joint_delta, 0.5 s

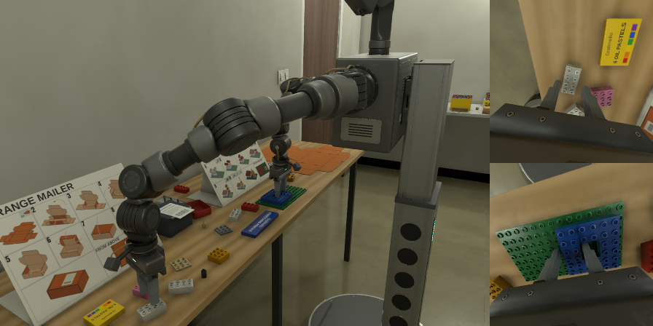R joints 80 -3 -116 97 -66 -13 11, 398 -9 26, 0 0 -100, 3 100 0, 41. L joints 83 71 -126 52 -53 23 -26, 373 755 57, 0 0 -100, 96 -27 0, 40. Torso joints 764. Base. Camera -220 1250 633, 50 -80 -32, -85 -52 -3

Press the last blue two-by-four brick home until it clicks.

R519502514523485510519500 L500500500500500500500500 B500500500
